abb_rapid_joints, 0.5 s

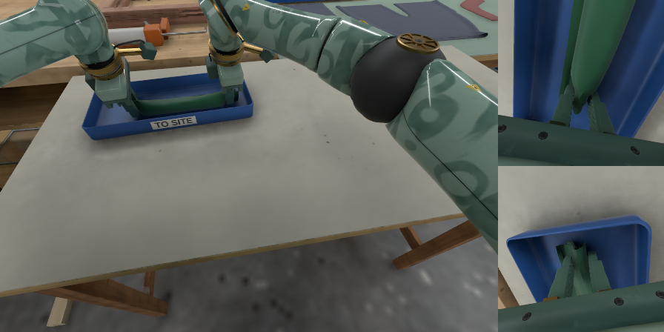R joints 107 -4 -90 43 -128 94 100, 704 4 25, 28 4 -96, -95 -16 -29, 22. L joints 104 37 -84 81 107 -101 -6, 671 234 26, 29 3 -96, -95 -16 -29, 22. Torso joints 190. Base. Head -5 52. Camera 211 -6 355, 61 -5 -79, -9 -100 0
T_ROB_R: MoveAbsJ [107.4,-3.6,-89.7,43.0,-127.7,93.9,100.0], vmax, fine, tool0;
T_ROB_R: g_MoveTo 21.5;
T_ROB_L: MoveAbsJ [104.2,36.7,-84.2,80.6,106.6,-101.1,-5.6], vmax, fine, tool0;
T_ROB_L: g_MoveTo 21.5;
Set_torso [190.2];
Set_base [0.0,0.0,0.0];
Set_head [-4.9,52.0];

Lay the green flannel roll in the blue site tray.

T_ROB_R: MoveAbsJ [111.7,-0.8,-89.6,47.2,-126.5,98.1,99.3], vmax, fine, tool0;
T_ROB_L: MoveAbsJ [108.4,38.3,-83.6,82.3,111.9,-106.0,-3.6], vmax, fine, tool0;
Set_base [0.0,0.1,0.0];
